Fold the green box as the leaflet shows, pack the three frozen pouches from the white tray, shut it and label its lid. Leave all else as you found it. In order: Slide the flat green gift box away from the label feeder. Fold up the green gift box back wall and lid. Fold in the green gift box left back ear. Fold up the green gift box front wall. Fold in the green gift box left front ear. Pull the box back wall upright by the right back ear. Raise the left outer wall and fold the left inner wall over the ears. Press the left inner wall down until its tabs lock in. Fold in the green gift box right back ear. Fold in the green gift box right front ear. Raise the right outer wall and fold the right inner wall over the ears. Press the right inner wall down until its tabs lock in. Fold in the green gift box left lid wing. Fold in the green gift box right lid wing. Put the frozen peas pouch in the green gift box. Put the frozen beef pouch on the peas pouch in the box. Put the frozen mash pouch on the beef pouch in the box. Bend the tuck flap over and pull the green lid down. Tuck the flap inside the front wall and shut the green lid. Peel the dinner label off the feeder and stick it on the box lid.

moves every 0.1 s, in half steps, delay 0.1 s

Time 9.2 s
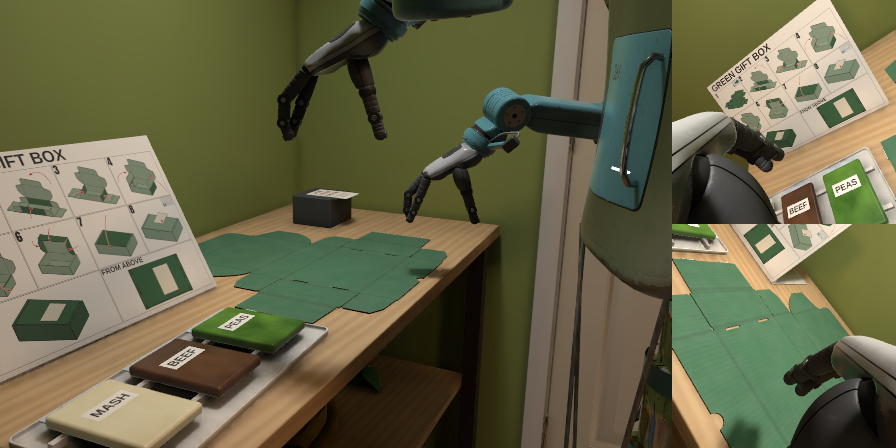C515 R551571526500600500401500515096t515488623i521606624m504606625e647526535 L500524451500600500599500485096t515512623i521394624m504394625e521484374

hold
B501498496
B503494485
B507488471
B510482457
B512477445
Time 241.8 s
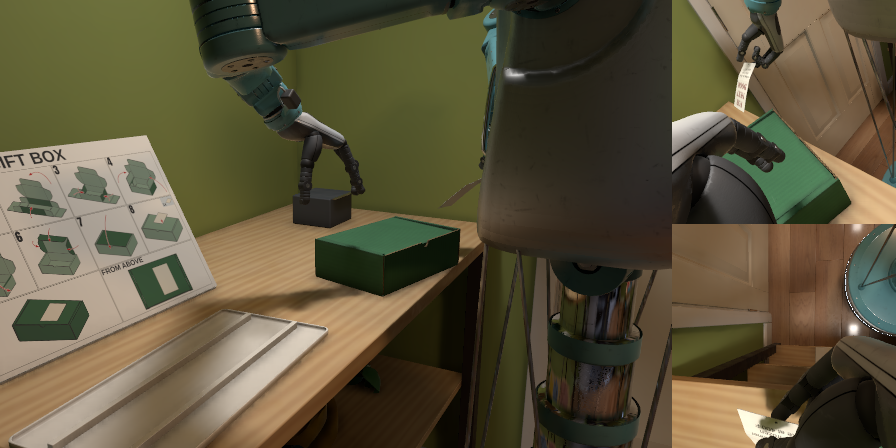C515 R578555554481536592530591471007t515532625i515563626m507543574e592484577 L500554498517597483424502435096t515512623i521396625m504394625e474493424

Ri500500499
hold
hold
hold
hold
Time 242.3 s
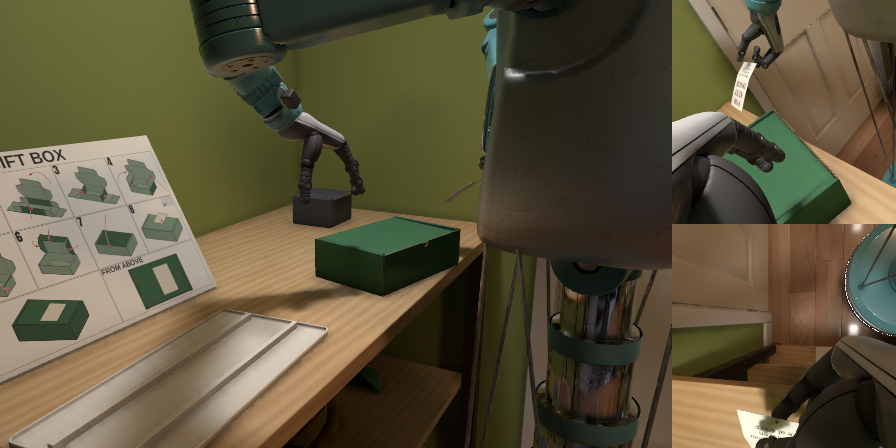C515 R578555554481536592530591471006t515532625i515563625m507543574e592484577 L500554498517597483424502435096t515512623i521396625m504394625e474493424

hold
hold
hold
hold
Ri499501501
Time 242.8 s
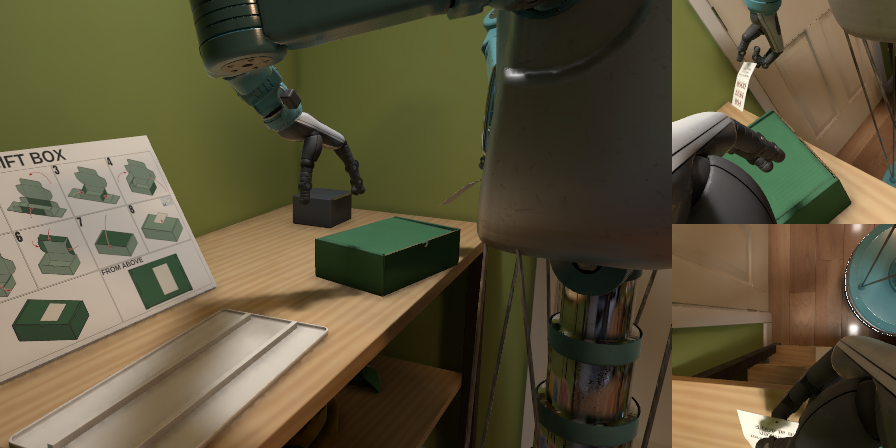C515 R578555554481536592530591471006t515532625i515563625m507543574e592484577 L500554498517597483424502435096t515512623i521396625m504394625e474493424

hold
hold
hold
Ri500499500
hold
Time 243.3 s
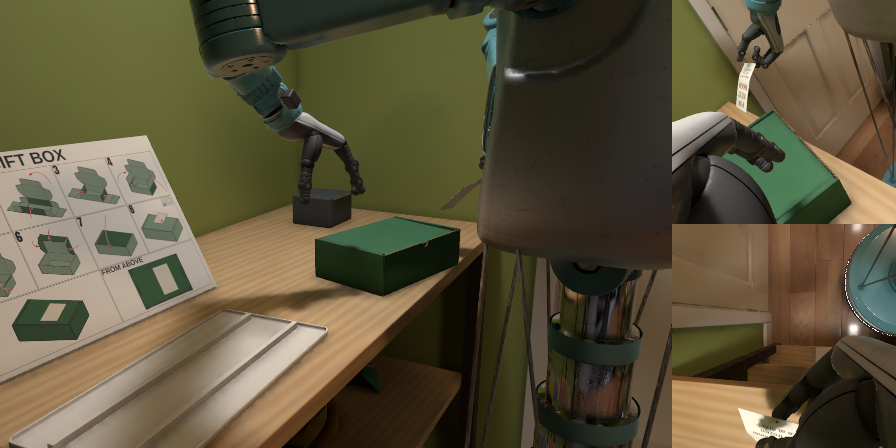C515 R578555554481536592530591471007t515532625i515564626m507543574e592484577 L500554498517597483424502435096t515512623i521396625m504394625e474493424

Ri500499499
Ri500499499
hold
hold
hold
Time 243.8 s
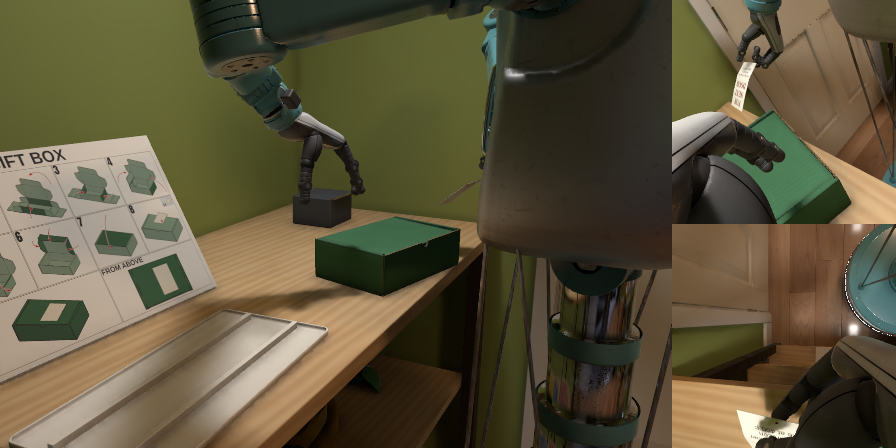C515 R578555554481536592530591471006t515532625i515562625m507543574e592484577 L500554498517597483424502435096t515512623i521396625m504394625e474493424

hold
hold
hold
Ri499501501
hold
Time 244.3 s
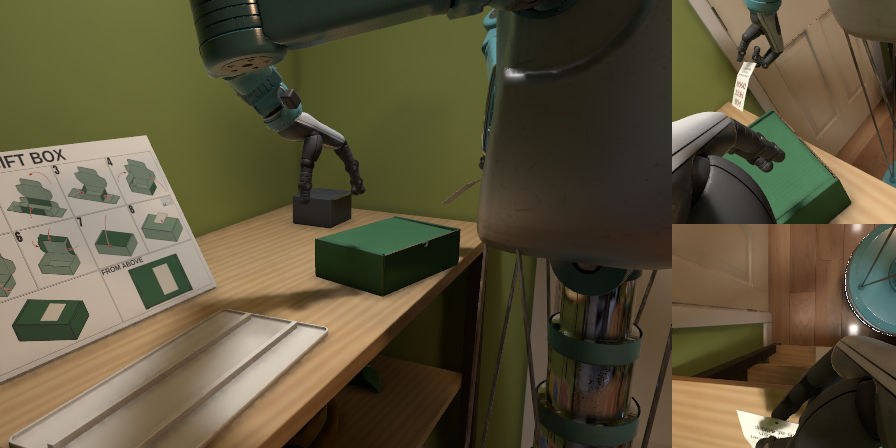C515 R578555554481536592530591471006t515532625i515563625m507543574e592484577 L500554498517597483424502435096t515512623i521396625m504394625e474493424

hold
hold
Ri500500499
hold
hold
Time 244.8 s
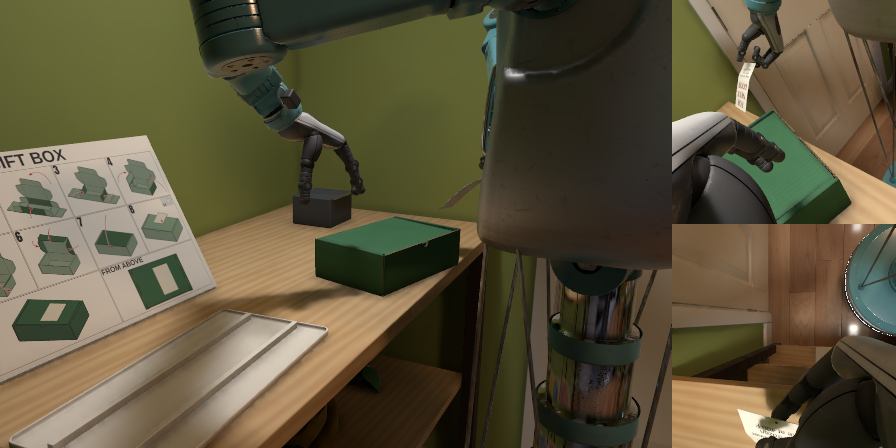C515 R578555554481536592530591471006t515532625i515563625m507543574e592484577 L500554498517597483424502435096t515512623i521396625m504394625e474493424

hold
hold
hold
hold
hold
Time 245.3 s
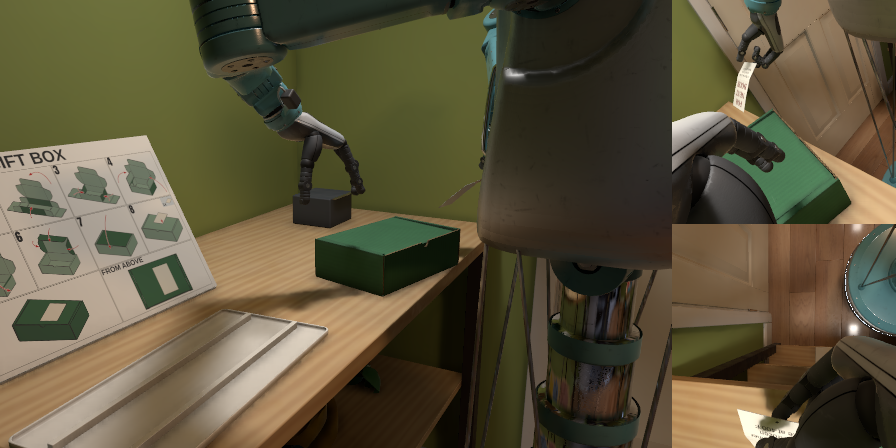C515 R578555554481536592530591471007t515532625i515563625m507543574e592484577 L500554498517597483424502435096t515512623i521396625m504394625e474493424

hold
hold
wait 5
Ri500500501
hold
R484498497500504498500 L499506514500502502500
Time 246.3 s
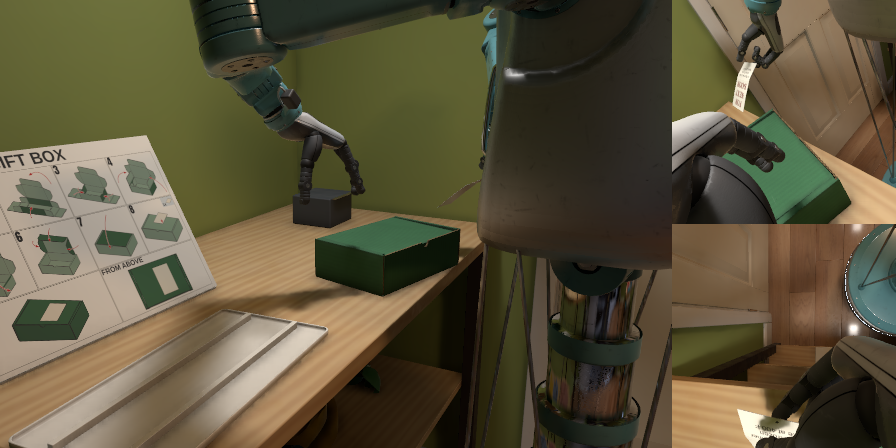C515 R578555554481536592530591471007t515532625i515563625m507543574e592484577 L500554498517597483424502435096t515512623i521396625m504394625e474493424

R451496486498510494500 L497520544502506504500
R421494478497514490500 L493534566504510506500
R412492475497516490500i500499499 L492538576505512508500
R412492473499518490500 L492538576505512510500
R416494472499518490500 L494536576503512510500
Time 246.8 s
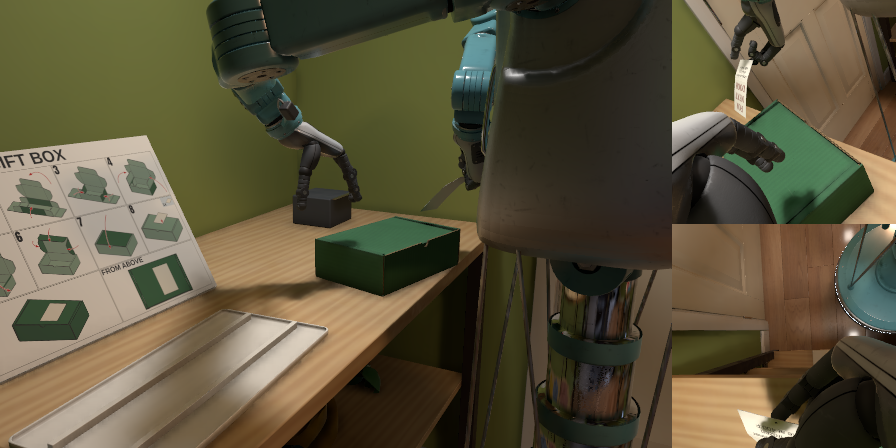C515 R565554550492538592533588467006t515532625i515563626m507543574e583484571 L499559510512598484420500440096t515512623i521396625m504394625e477497437

R422498472497514492500 L495530562503510508500
R432502475498506496500 L498516532
R442506473i499501500
R448510470 L498498500502500502500
R450512472
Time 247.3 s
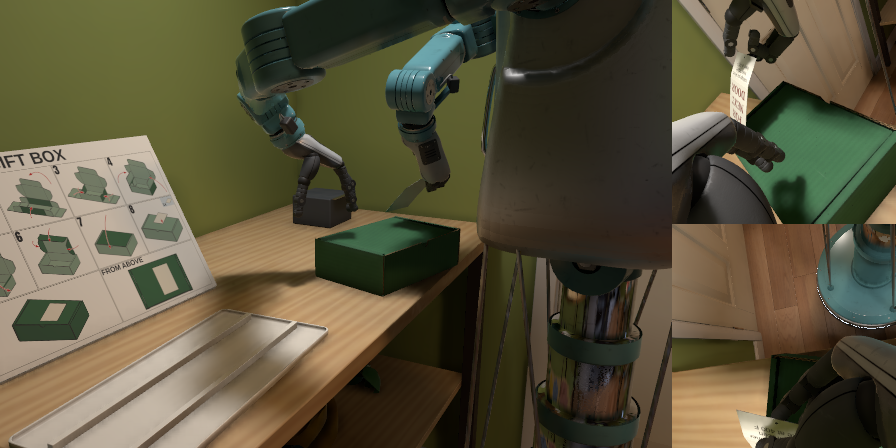C515 R546553543504539592535586462006t515532625i515562625m507543574e570486559 L498565522506599485416497445096t515512623i521396625m504394625e484500452

R450512474
R459510479
R479504486
hold
hold
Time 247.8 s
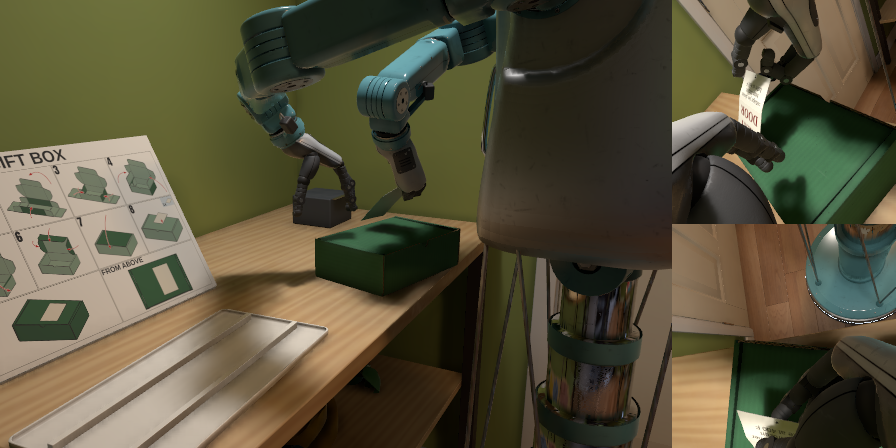C515 R535556537504539592535586463006t515532625i515563625m507543574e563489550 L497565522506599486416497445096t515512623i521396625m504394625e484500451

R500500502500500500500
hold
Ri499501501
hold
hold
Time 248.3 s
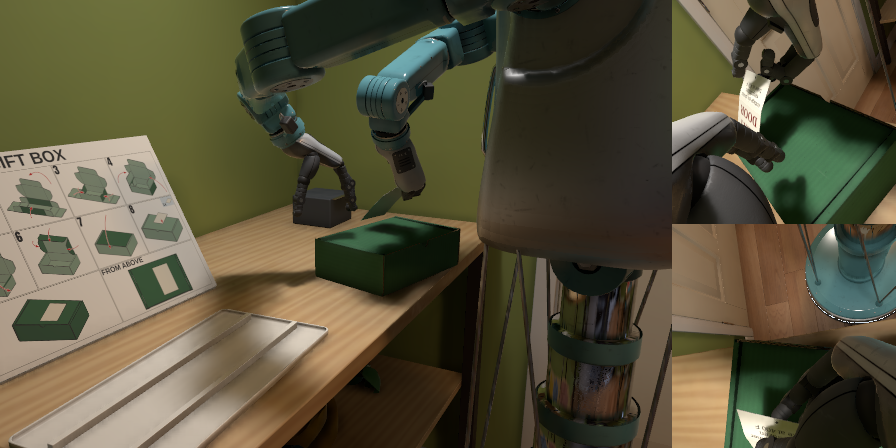C515 R535556537504539592535586463007t515532625i515563626m507543574e563489550 L497565522506599486416497445096t515512623i521396625m504394625e484500451

hold
Ri500499499
hold
hold
hold
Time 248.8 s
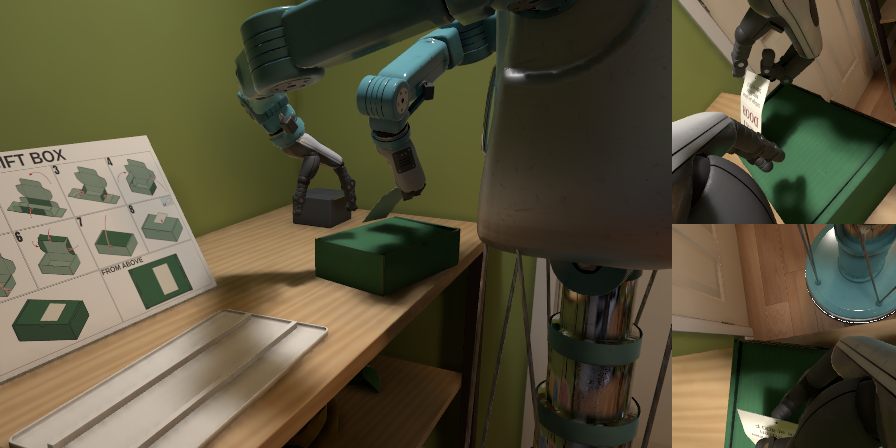C515 R535556537504539592535586463006t515532625i515563625m507543574e563489550 L497565522506599486416497445096t515512623i521396625m504394625e484500451

hold
hold
hold
hold
hold
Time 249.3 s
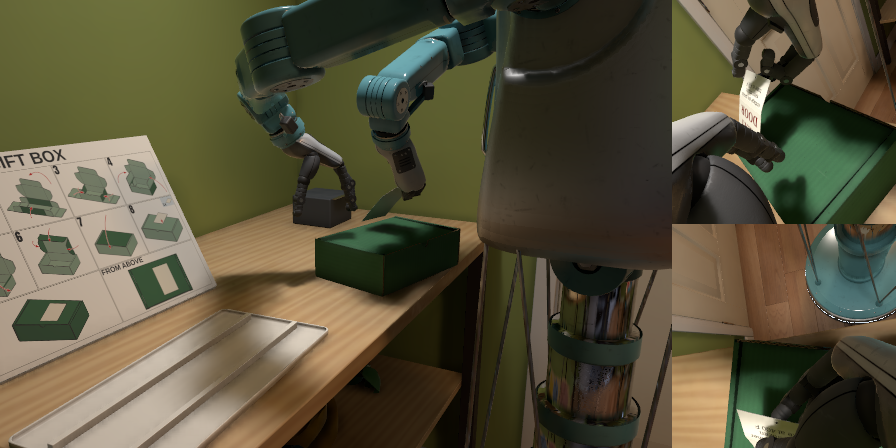C515 R535556537504539592535586463006t515532625i515563625m507543574e563489550 L497565522506599486416497445096t515512623i521396625m504394625e484500451

hold
hold
Ri500501500
hold
hold
hold
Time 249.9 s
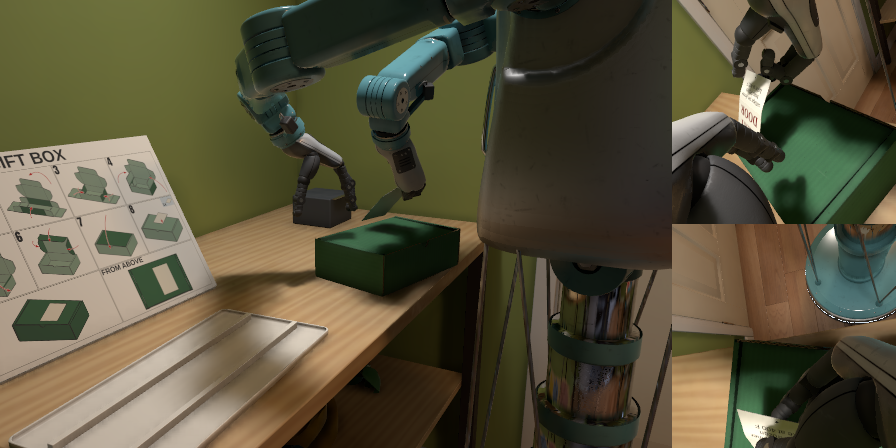C515 R535556537504539592535586463007t515532625i515563625m507543574e563489550 L497565522506599486416497445096t515512623i521396625m504394625e484500451

hold
hold
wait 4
Ri499500500
hold
hold
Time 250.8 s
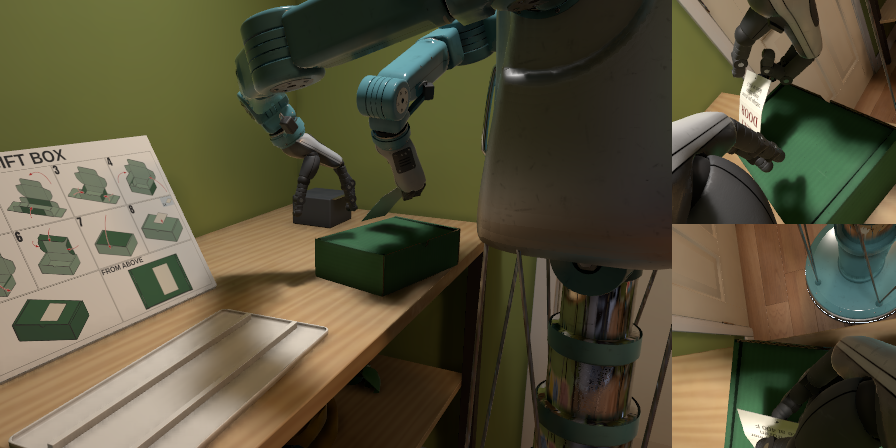C515 R535556537504539592535586463007t515532625i515563625m507543574e563489550 L497565522506599486416497445096t515512623i521396625m504394625e484500451

Ri500499500
hold
hold
hold
hold
hold
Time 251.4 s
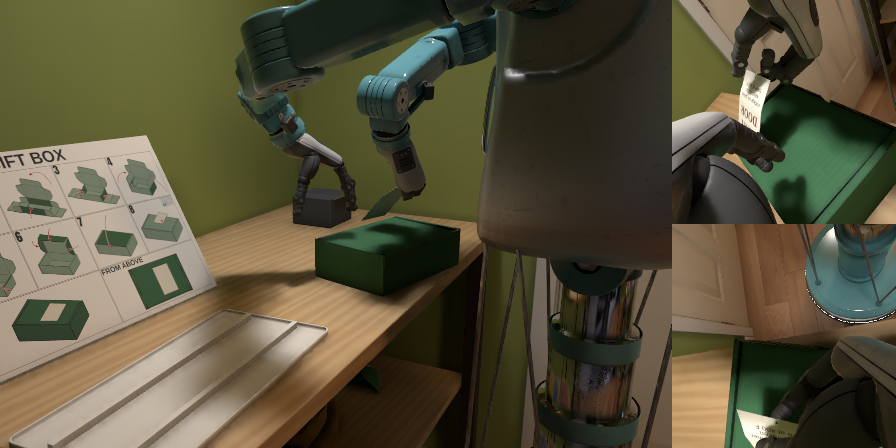C515 R535556537504539592535586463006t515532625i515563625m507543574e563489550 L497565522506599486416497445096t515512623i521396625m504394625e484500451

hold
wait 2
R500512498e504518498
R500524496e506532496
R505528492i499501500e508536497
R509526491e506532494
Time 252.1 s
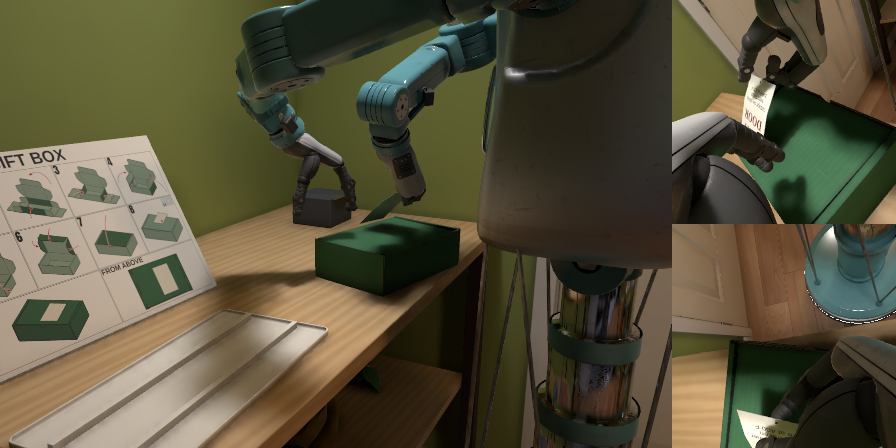C515 R535559537504539592535586463006t515532625i515563625m507543574e564493550 L497565522506599486416497445096t515512623i521396625m504394625e484499451

R513526489i500501500e508532497
R513528487498500500500e508530495 L504502502
R513528489498500498500e508532495 L519506517
R511528491498500498500e508528495 L533512535
R509528493496500498500e506526494 L543516543
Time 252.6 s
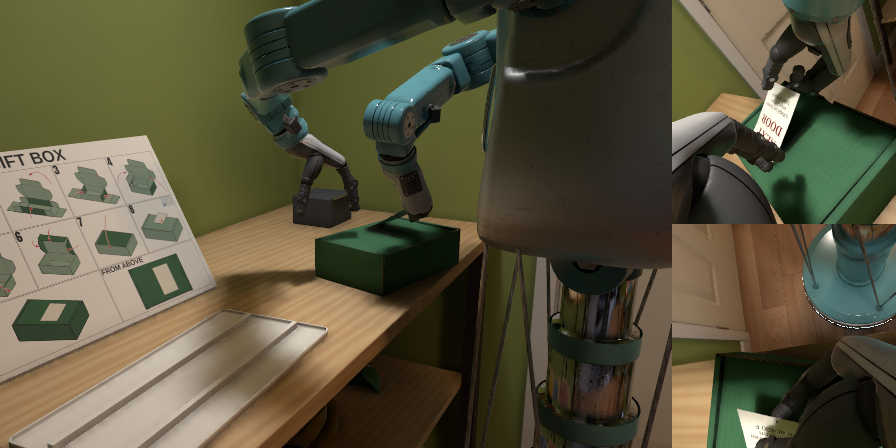C515 R538566534504539592536585462007t515532625i515563625m507543574e566501548 L500566524506599486416497445096t515512623i521396625m504394625e485500453

R504524494496500498500i499500500e506522494 L545514544
R502516496e504516494 L545514544
Ri500499500 L541514541
L534522533
L522530522
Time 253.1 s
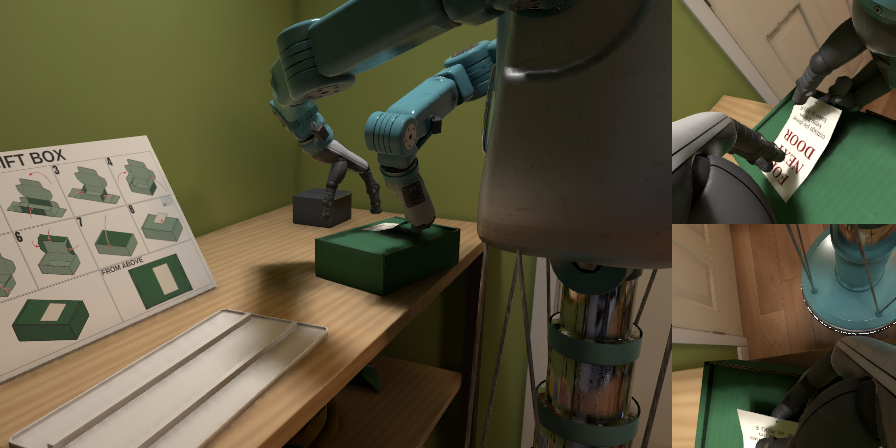C515 R539570532505541591537584460006t515532625i515563625m507543574e567506547 L511570536506599486416497445096t515512623i521396625m504394625e494502464

L511534511
R500500500 L504532504
L500526500
L500520500
L498516498
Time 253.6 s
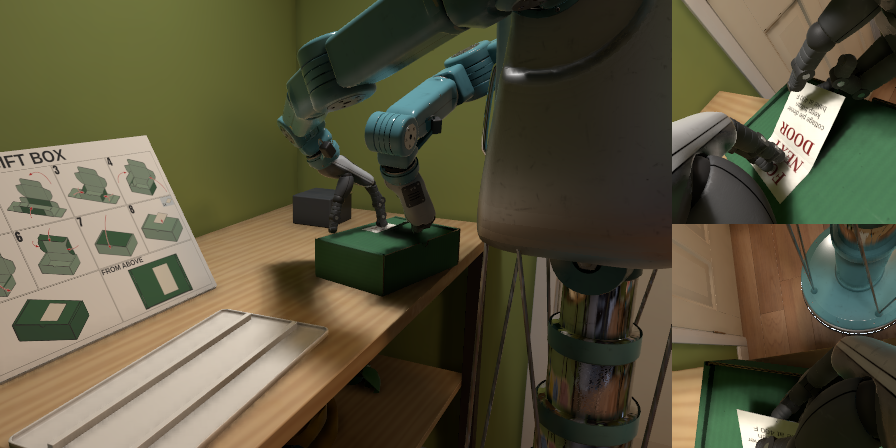C515 R539570533505541591537584460006t515532625i515563626m507543574e567506547 L513577538506599486416498445096t515512623i521396625m505394625e501506469

hold
L498512498m498499501
Lm497499501
hold
hold
